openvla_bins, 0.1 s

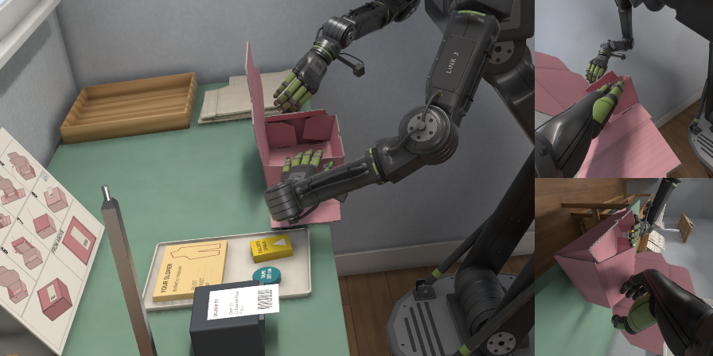R 44 -176 1880, -71 62 35, -3 46 -89, 42, tips 15 18 125, 21 75 126, 4 75 125, -12 77 121, -27 79 109. L 105 44 1673, 27 47 84, -6 88 -48, 30, tips 55 -104 74, 26 -146 94, 4 -153 102, -17 -145 97, -40 -125 82. Base. Camera 1598, -14 -88 -46

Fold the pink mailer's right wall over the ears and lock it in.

128 128 128 128 128 128 118 128 128 128 128 128 128 128 128 128 128 128 128 128 128 128 125 130 129 129 127 131 79 128 128 128 128 128 128 128 128 128 128 128 128 128 128 127 128 128 128
